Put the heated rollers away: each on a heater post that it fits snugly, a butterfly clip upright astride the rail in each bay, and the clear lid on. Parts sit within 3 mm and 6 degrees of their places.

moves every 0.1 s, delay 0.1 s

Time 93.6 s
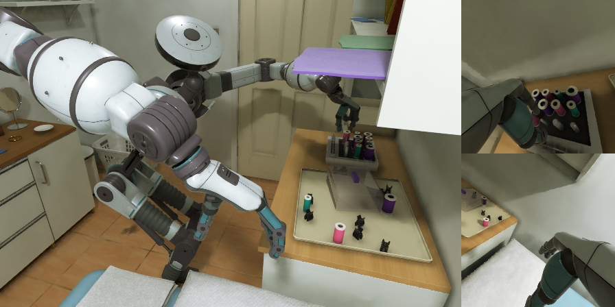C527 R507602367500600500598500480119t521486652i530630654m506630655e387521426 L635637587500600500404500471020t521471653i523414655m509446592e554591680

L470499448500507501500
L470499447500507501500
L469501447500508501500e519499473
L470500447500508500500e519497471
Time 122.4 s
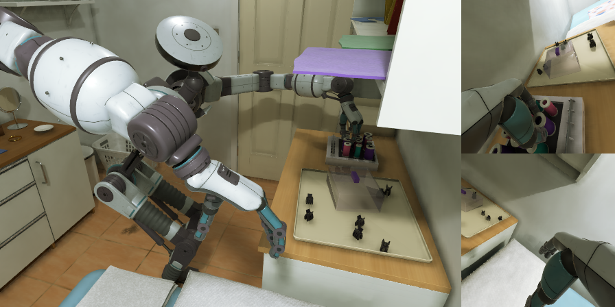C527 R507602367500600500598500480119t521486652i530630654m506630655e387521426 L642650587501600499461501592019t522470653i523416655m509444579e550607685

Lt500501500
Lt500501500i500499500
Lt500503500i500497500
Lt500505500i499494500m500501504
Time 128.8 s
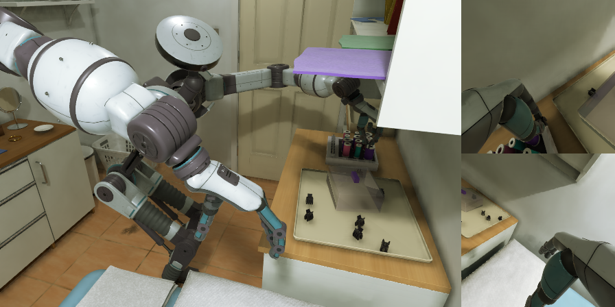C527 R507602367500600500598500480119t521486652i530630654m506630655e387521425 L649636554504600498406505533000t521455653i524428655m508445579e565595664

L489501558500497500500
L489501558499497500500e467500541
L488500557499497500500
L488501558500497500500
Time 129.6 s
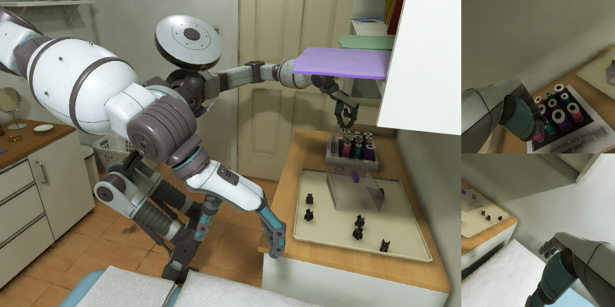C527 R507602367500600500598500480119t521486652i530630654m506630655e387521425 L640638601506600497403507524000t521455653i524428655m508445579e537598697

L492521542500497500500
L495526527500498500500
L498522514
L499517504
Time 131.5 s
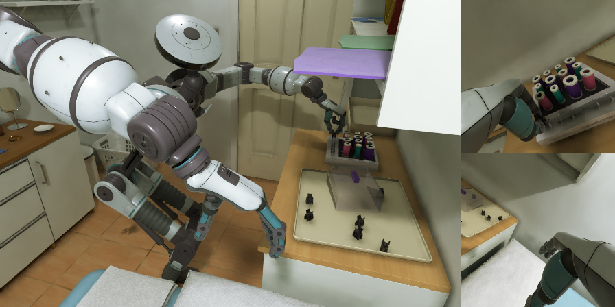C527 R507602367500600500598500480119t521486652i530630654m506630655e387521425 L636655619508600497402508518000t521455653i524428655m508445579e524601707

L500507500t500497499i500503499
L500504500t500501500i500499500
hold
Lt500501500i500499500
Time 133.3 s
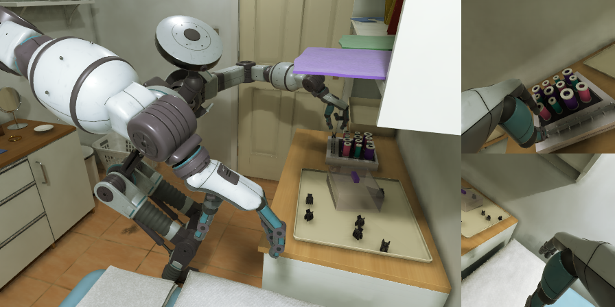C527 R507602367500600500598500480119t521486652i530630654m506630655e387521426 L635643611508600496402508519016t521468653i523416655m509447591e528599704

L496490441501503501500e535494473
L495494441e535495470
L495496440500502501500e536498466
L496498440500503501500e534498466
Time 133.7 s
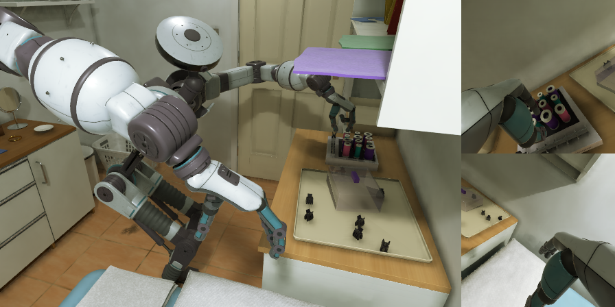C527 R507602367500600500598500480119t521486652i530630654m506630655e387521426 L633638585506600497403507523017t521468653i523416655m509446592e546596689

L496501441500503501500e533498464
L496500440500503500500e532499462
L495499440500502500500e532497457
L495500440500502500500e530499457
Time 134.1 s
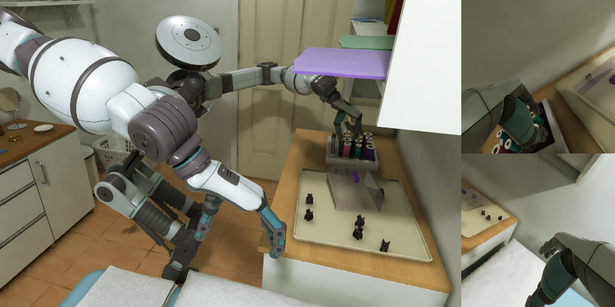C527 R507602367500600500598500480119t521486652i530630654m506630655e387521426 L632638564505600497404506526017t521468653i523416655m509446592e556596678

L495500441500502500500e528497455
L495501440501503501500e527497452
L496499440501503500500e525497450
L495500440500503500500e522499451
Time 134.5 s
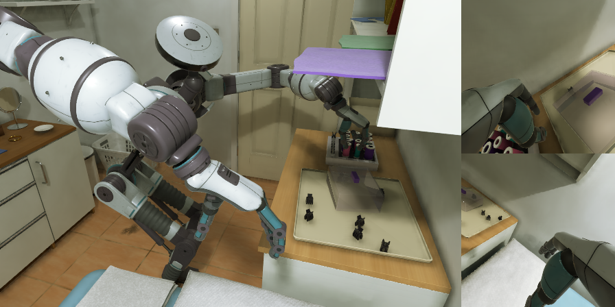C527 R507602367500600500598500480119t521486652i530630654m506630655e387521426 L630638540504600498404505529017t521468653i523416655m509446592e568595659

L495501441500503500500e520500449
L495500441e517497449
L495500440500502500500e515498447
L495499440500503500500e513498445
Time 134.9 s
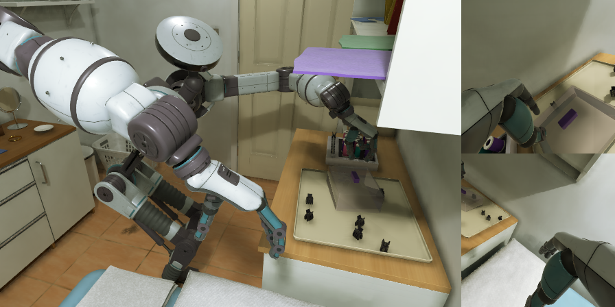C527 R507602367500600500598500480119t521486652i530630654m506630655e387521426 L628638516503600498406503533017t521468653i523416655m509446592e576594638

L495501440500503501500e510499447
L496500440500503500500e507497446
L496499440e504498446
L495500441500502500500e502499445
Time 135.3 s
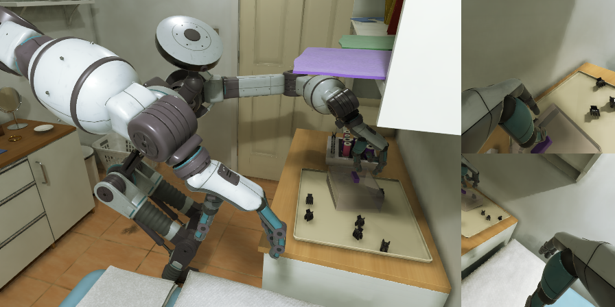C527 R507602367500600500598500480119t521486652i530630654m506630655e387521425 L626638488502600499407502537017t521468653i523416655m509446592e581592610

L495500441500502500500e500501443
L496501440500503500500e497500442
L496501440e494499442
L496503441499503500500e491500443
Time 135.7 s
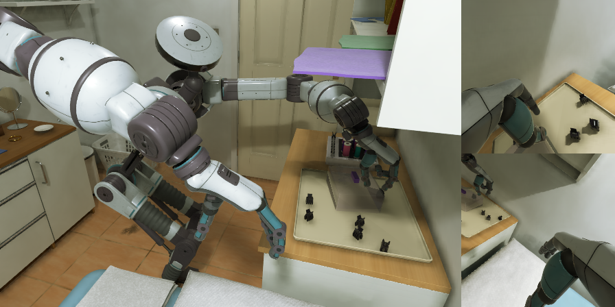C527 R507602367500600500598500480119t521486652i530630654m506630655e387521426 L624638467501600500408501539017t521468653i523416655m509446592e580593592

L495508441e488504443
L496515444500503499500e486507444
L496525448500503499500e484513449
L498532460e486517461
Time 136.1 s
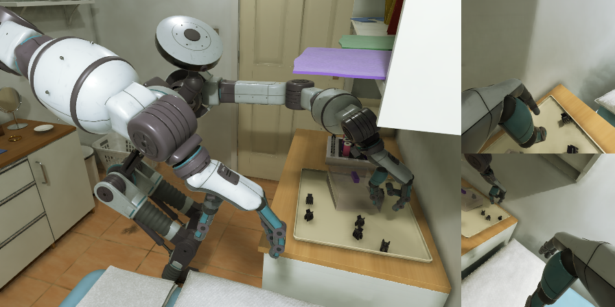C527 R507602367500600500598500480119t521486652i530630654m506630655e387521426 L622642441500600500410500543017t521468653i523416655m509446592e574595563

L499535475499501499500e491519476
L500534490499501499500e497519491
L501526498
L501515501
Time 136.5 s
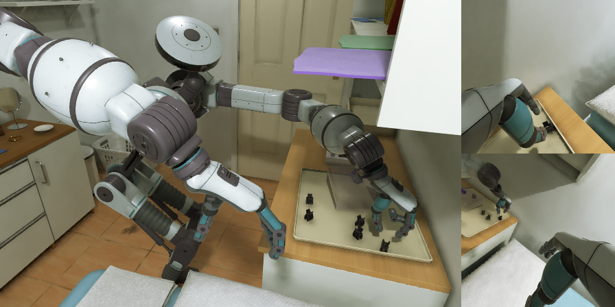C527 R507602367500600500598500480119t521486652i530630654m506630655e387521426 L621654432500600500410500544017t521468653i523416655m509446592e571600556

hold
L500502500500500500500
hold
hold
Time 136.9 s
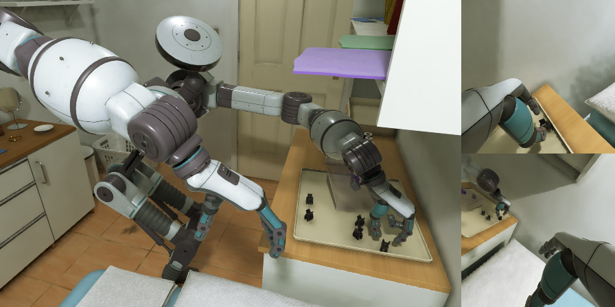C527 R507602367500600500598500480119t521486652i530630654m506630655e387521426 L621658432500600500411500545017t521468653i523416655m509446592e571603557

hold
L500508501
L500516501t500499500i500502500
L500519501t500496500i500506500
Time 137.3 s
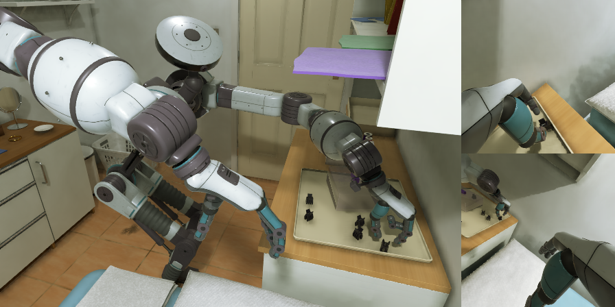C527 R507602367500600500598500480119t521486652i530630654m506630655e387521426 L621660432500600500411500545017t521468653i523416655m509446592e571603557

L501514500500499500500
L500508500t500496500i501506500
Lt500497500i501506500
Lt500497500i501506500
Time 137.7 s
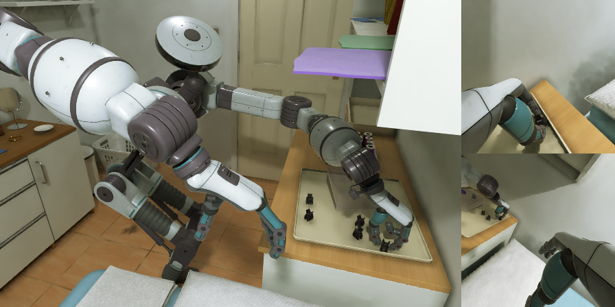C527 R507602367500600500598500480119t521486652i530630654m506630655e387521426 L622665432500600500410500544009t522464653i524423655m509446592e571607557

Lt500497500i501506500
Lt500496500i501506500
Lt500496500i501506500
Lt500499500i500503499
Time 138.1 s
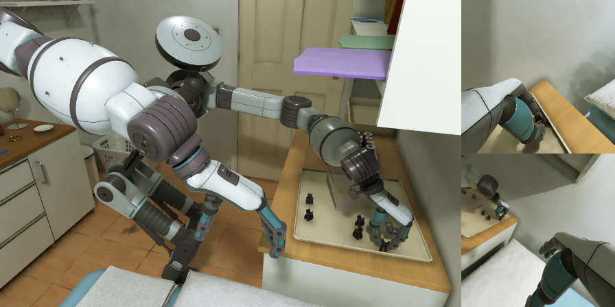C527 R507602367500600500598500480119t521486652i530630654m506630655e387521426 L622665432500600500410500544003t522461653i525429656m509446592e571607557

Lt500494498i500507497m500500498
Lt501490497i502510496m500501496
Lt501488496i502510496
Li502510497m500500496
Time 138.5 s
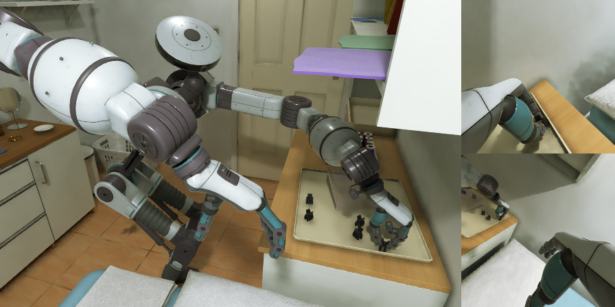C527 R507602367500600500598500480119t521486652i530630654m506630655e387521426 L622665432500600500410500544000t522459653i525431655m509446589e571607557

L500493500t501489497m500500496
L500481500m500500496e501487500
L500466504i501511496m500500496e503479505
L501454512500499500500e505474513
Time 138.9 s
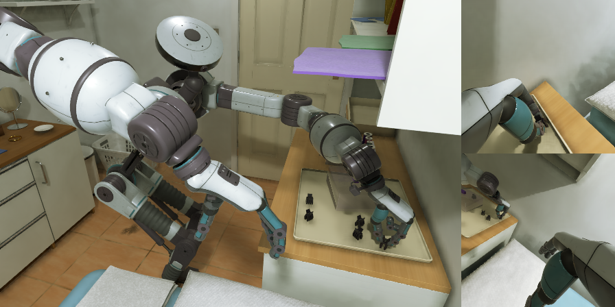C527 R507602367500600500598500480119t521486652i530630654m506630655e387521426 L622660432500600500410500544000t521459653i525431655m509446585e571605557

L502451524500498500500m500500496e509474524
L503456537500497500500e513477535
L504467548500497500500e515484547
L505476555500497500500i502510497m500499498e514488555
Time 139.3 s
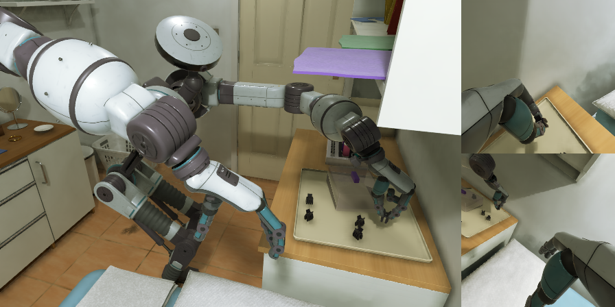C527 R507602367500600500598500480119t521486652i530630654m506630655e387521425 L622642443501600499409501541000t521459653i525432655m509446580e575595566

L504485559500498500500e512491559
L504491560500498501500e510497558
L504496561500497501500e507500559
L505499561500497501500e504501558
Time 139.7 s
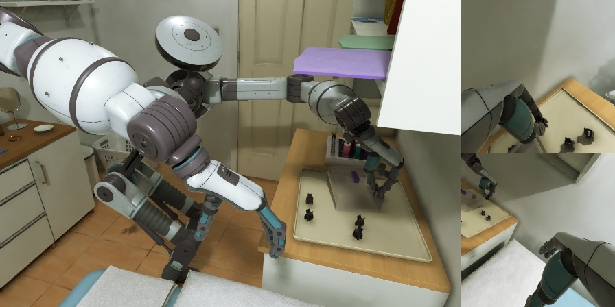C527 R507602367500600500598500480119t521486652i530630654m506630655e387521425 L624636466502600498408503538000t521459653i525432655m509445579e580591589

L505500561500497500500e501501558
L505501562e498501558
L504501562501498501500e495502558
L505500562500497501500e493502555
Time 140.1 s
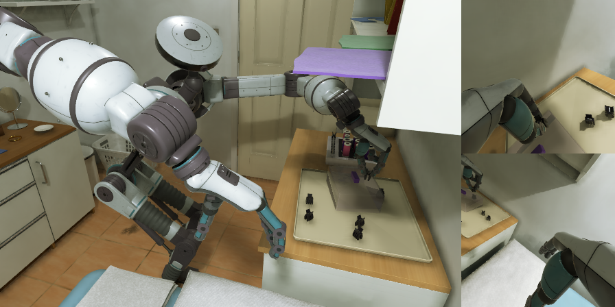C527 R507602367500600500598500480119t521486652i530630654m506630655e387521425 L626636491503600497406504535000t521459653i525432655m509445579e581592612

L504502561500497500500e490503556
L505502561500497500500e488504554
L505500561e485501553
L504501561501498501500t503489497m500499500e483504552
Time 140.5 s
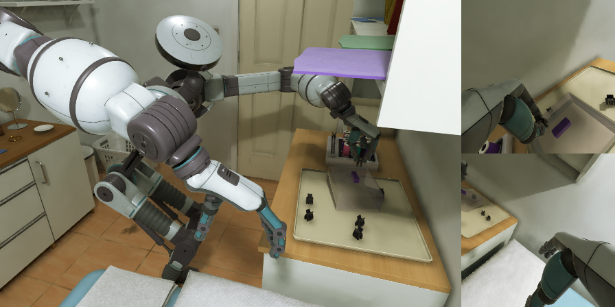C527 R507602367500600500598500480119t521486652i530630654m506630655e387521425 L628636518504600497405504531000t521459653i525432655m509445579e575593641

L504500561500497500500e480502552
L504502561500497500500e477503552
L505500561500497500500e475502550
L505500561e473502548
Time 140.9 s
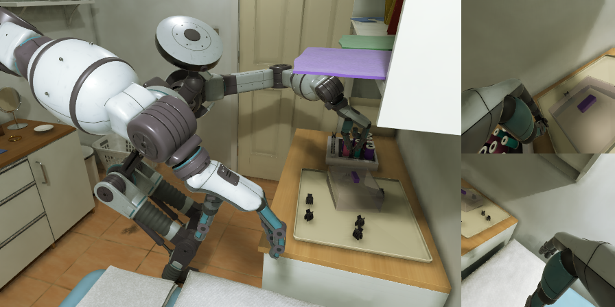C527 R507602367500600500598500480119t521486652i530630654m506630655e387521425 L629636540504600497404505528001t522459653i525432655m509444579e569594657

L504500560500498500500e472504545
L504500560500497500500e470503544
L504500560500497500500e468501542
L505500561500497500500e466501541
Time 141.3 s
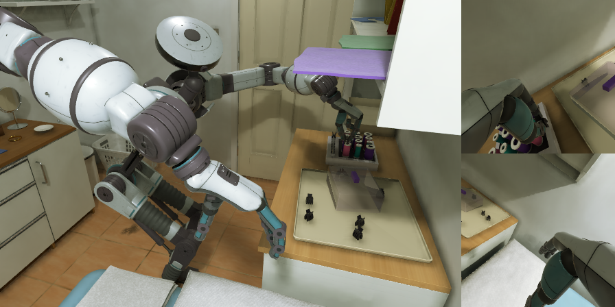C527 R507602367500600500598500480119t521486652i530630654m506630655e387522426 L631636564505600497403505524001t522459653i525432655m509444579e558596676

L505500561500497500500e465503539
L504503560500497500500e465505536
L504504559500497500500e464503534
L504509559e463503532
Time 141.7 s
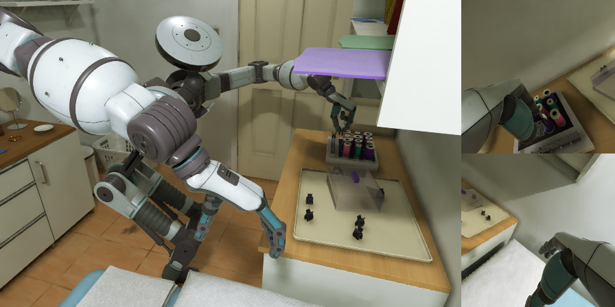C527 R507602367500600500598500480119t521486652i530630654m506630655e387522426 L633637588505600496402506521001t522459653i525432655m509444579e544597691

L504515555500498500500e466504527
L504522546500497499500e472506521
L503525532
L501523516
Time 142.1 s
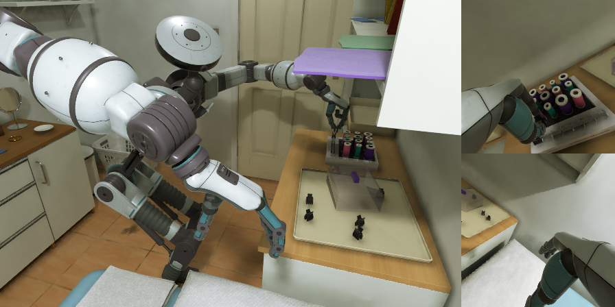C527 R507602367500600500598500480119t521486652i530630654m506630655e387521425 L634643609506600496402507517001t522459653i525432655m509444579e531598702

L501517506
L500512500
L500506500
hold
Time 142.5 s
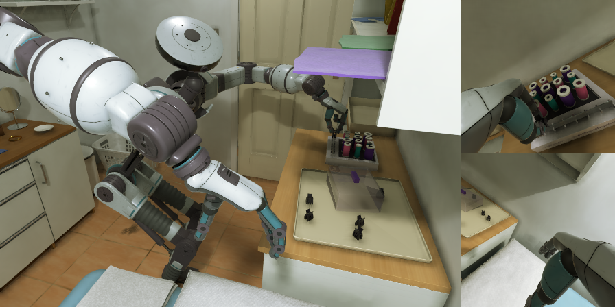C527 R507602367500600500598500480119t521486652i530630654m506630655e387522426 L635650612507600496402507517001t522459653i525432655m509444579e528600704

L500501500
hold
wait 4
L499504500500501497500
L498508500500501495500
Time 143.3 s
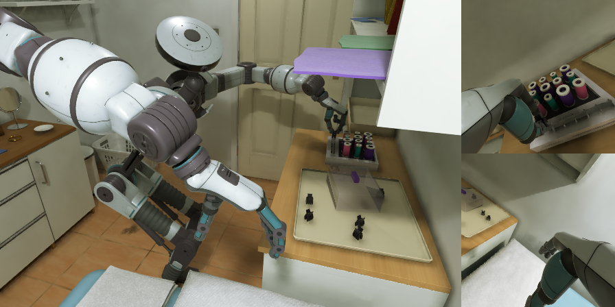C527 R507602367500600500598500480119t521486652i530630654m506630655e387522426 L635650612508600496402508517001t522459653i525432655m509444579e527601705

L498511500500501496500
L500511500
L500512500
L500512500t502491498i501507498
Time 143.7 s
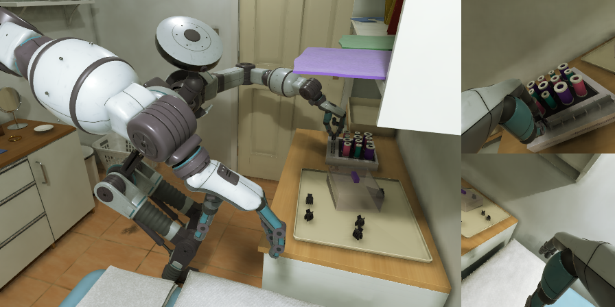C527 R507602367500600500598500480119t521486652i530630654m506630655e387522426 L634654612511599496402512518001t522459653i525432655m509444579e526602705

L500508500t500497499i500502499
Lt500501500i500500499
Li500499500
L500501500499500499500t500501500
